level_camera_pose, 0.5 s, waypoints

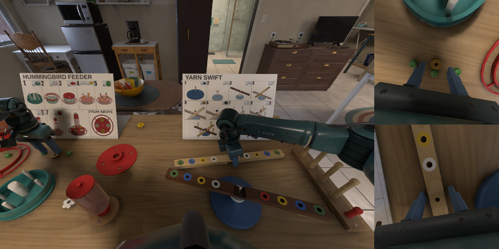R 186 475 357, 27 96 4, 13 0 -99, 50. L -563 454 377, 1 100 0, -100 1 4, 48. Base. Camera 1352, 0 64 77, 100 0 0
R547619339527596504513500401050 L359613344501600500400501504048 B500500500

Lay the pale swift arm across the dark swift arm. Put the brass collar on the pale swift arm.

R548619340517598503513500401052
